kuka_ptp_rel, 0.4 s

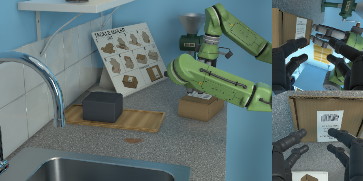R joints -14 -35 93 66 109 160 37, 441 -107 116, 13 2 -99, 7 100 3, 39, tips 19 -28 147, 18 27 147, -18 27 147, -18 -27 147. L joints 8 -38 81 64 117 -126 154, 430 12 159, 5 -94 -34, 9 -33 94, 40, tips 18 28 147, 18 -28 147, -18 -28 146, -18 28 146. Torso joints 741. Base. Camera 103 1333 532, 38 -88 -30, -92 -40 1

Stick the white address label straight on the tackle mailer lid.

R: PTP_REL {A1 13.72, A2 -0.30, A3 -9.01, A4 15.98, A5 14.37, A6 -9.14, A7 -8.71}
R: GRIP(40.9)
L: PTP_REL {A1 0.02, A2 -0.02, A3 -0.05, A4 0.03, A5 0.00, A6 0.00, A7 -0.05}
L: GRIP(39.7)
